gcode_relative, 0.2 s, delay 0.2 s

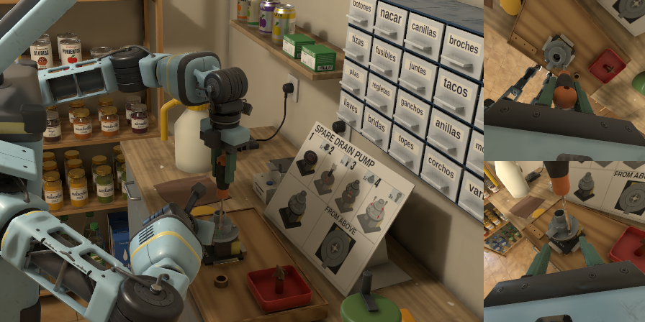R 420 -78 151, 54 65 -53, 77 -64 1, 56. L 475 -36 267, -1 1 -100, 41 -91 -1, 32. Base. Camera 79 -1225 877, 32 85 -42, 94 -33 3

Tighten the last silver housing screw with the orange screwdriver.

T2 G91 G1 X-0.8 Y-2.1 Z-0.1 A0.0 B0.1 C-19.9 S0.0
